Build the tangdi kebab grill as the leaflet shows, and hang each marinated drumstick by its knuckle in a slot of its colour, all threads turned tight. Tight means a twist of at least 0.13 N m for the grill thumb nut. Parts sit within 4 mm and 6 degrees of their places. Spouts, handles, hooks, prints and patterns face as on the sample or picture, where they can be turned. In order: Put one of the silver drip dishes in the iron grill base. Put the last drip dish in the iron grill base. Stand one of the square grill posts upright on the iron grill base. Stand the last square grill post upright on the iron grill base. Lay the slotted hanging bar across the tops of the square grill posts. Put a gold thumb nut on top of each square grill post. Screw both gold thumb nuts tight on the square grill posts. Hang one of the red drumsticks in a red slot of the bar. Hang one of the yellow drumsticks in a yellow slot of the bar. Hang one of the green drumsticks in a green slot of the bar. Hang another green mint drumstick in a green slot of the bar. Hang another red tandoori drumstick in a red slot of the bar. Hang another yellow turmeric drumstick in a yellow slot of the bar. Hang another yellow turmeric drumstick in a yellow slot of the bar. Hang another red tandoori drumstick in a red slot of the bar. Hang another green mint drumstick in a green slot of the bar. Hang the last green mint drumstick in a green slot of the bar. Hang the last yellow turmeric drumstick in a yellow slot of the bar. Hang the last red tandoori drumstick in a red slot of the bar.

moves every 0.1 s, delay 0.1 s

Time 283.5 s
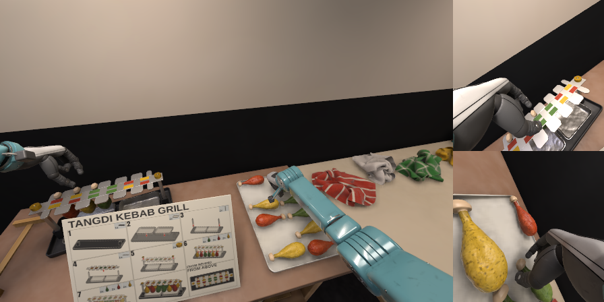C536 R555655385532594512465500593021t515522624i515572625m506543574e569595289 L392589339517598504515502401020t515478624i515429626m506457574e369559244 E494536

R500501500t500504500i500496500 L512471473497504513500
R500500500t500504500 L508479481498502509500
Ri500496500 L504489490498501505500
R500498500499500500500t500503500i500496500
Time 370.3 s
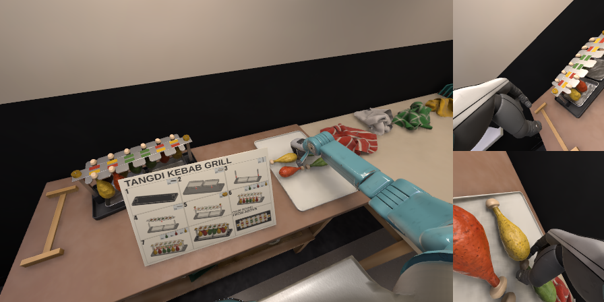C546 R582652390532594512465500594013t515527624i516568625m506543574e593589294 L374574303500600500534500406020t515478624i515429626m506457574e367530208 E480546

Rt500504500i500495500
Rt500504500i500495500
Rt500500499i500498500
Rt500504498i500495498m500501499
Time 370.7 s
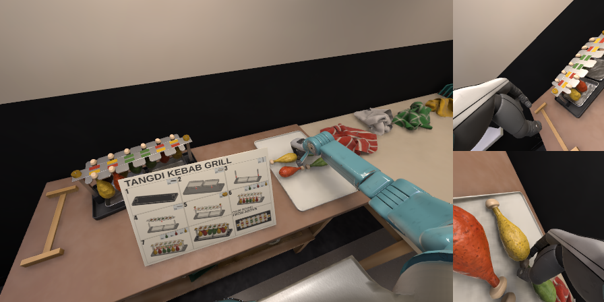C546 R582652390532594512465500594009t515530625i515565626m506543574e593589294 L374574303500600500534500406020t515478624i515429626m506457574e367530208 E480546

Rt501507498i501492498m501500497
R501499500499500501500i501493498
R502491501498500504500m500500497
R504482502497500508500t500506499m500500497
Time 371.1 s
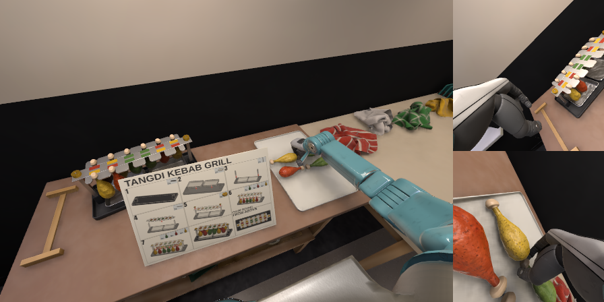C546 R582651390530595511465500594008t516531624i516563625m507543571e594588295 L374574303500600500534500406020t515478624i515429626m506457574e367530208 E480546

R506472503495500513500t499504499i500497499m500500497
R508466503494500516500t499503499m500500497
R510463504493500517500
R512463504493500518500
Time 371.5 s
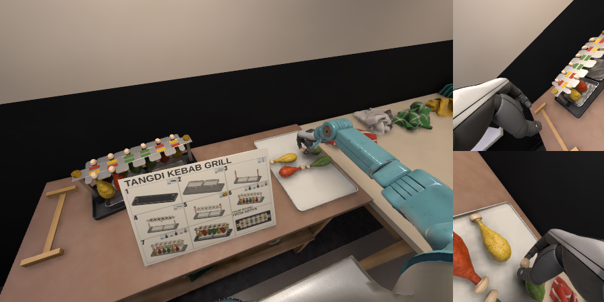C546 R585638391510599503465500594008t515530624i515564625m507544567e598581297 L374574303500600500534500406020t515478624i515429626m506457574e367530208 E480546

R514463506493500518500
R515464506493500518500
R515465506493500518500
R514467506494500517500t501505499
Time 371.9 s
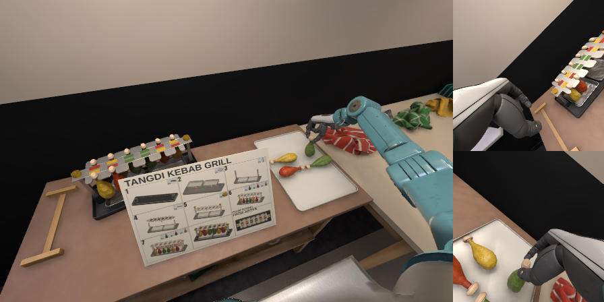C546 R590623393484598493465500594008t515530624i515563625m507544567e597572305 L374574303500600500534500406020t515478624i515429626m506457574e367530208 E480546

R511473505495500513500t501506499i500495499
R507481503496500509500t501507499i501494499m500501499
R504489500497500505500i501493498m500501498
Rm500500497
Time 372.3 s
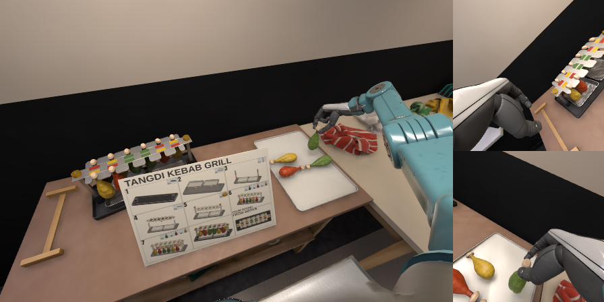C546 R593614394469594488464500593007t515531624i515563625m507544566e590557315 L374574303500600500534500406020t515478624i515429626m506457574e367530208 E480546

Rt501507498i501492498m500500497
Rt501508498m500501498
hold
hold
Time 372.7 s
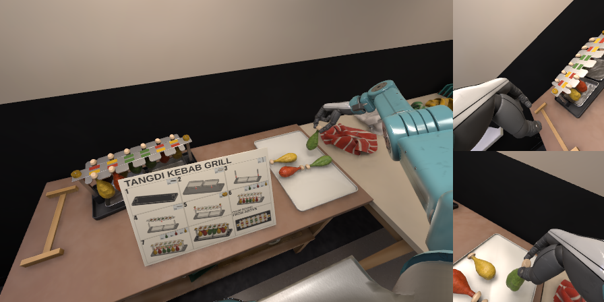C546 R593614394469594488464500593007t515532624i515563625m507545563e590557315 L374574303500600500534500406020t515478624i515429626m506457574e367530208 E480546

hold
hold
hold
R494499500
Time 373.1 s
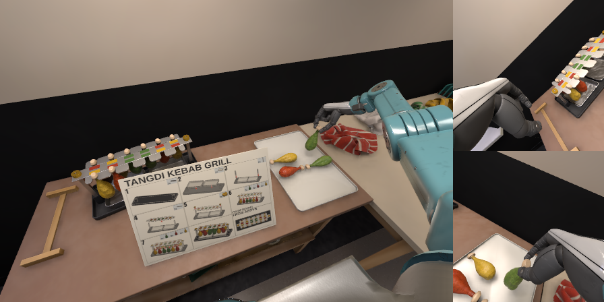C546 R593614394469594488465500593007t515532624i515563625m507545563e590557315 L374574303500600500534500406020t515478624i515429626m506457574e367530208 E480546

R487498497
R483497495501499500500
R477496492
R464494489501498499500
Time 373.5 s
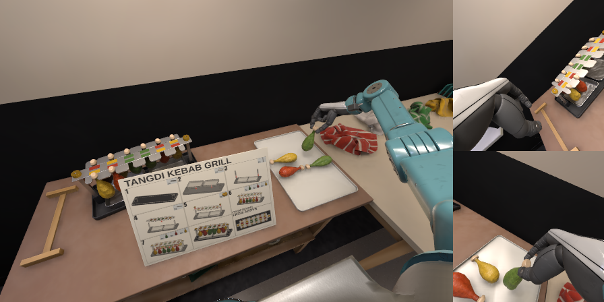C546 R586613392469594488464500593007t515532624i515563625m507545563e596568307 L374574303500600500534500406020t515478624i515429626m506457574e367530208 E480546

R451495485501497499500e514519479
R445495483501496499500
R444495482501496500500
R444496483501497500500
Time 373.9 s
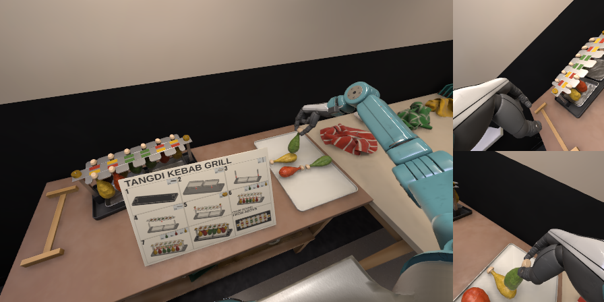C546 R565612386472595488459500591007t515532624i515563625m507545563e600575300 L374574303500600500534500406020t515478624i515429626m506457574e367530208 E480546

R444497483501497500500
R444498483501497500500
R445499482501497499500
R445499482501497499500
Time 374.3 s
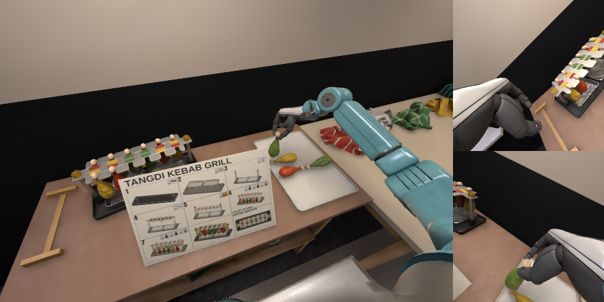C546 R542611378474596488456499590007t515532624i515563625m507545563e597580299 L374574303500600500534500406020t515478624i515429626m506457574e367530208 E480546

R446499483501497500500
R446500483501497500500
R445500482500497500500
R445500482500497499500
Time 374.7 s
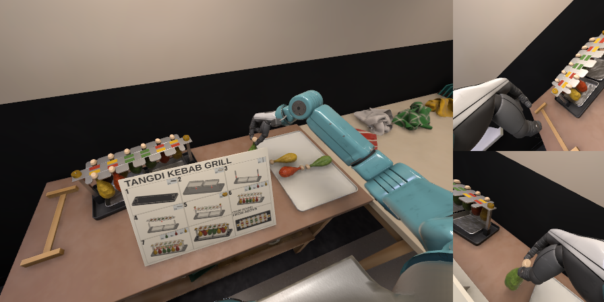C546 R516611370475596488452499587007t515532624i515563625m507545563e588585302 L374574303500600500534500406020t515478624i515429626m506457574e367530208 E480546

R445499482501497499500
R445499482501497499500
R445500482501497499500
R446500482501497499500
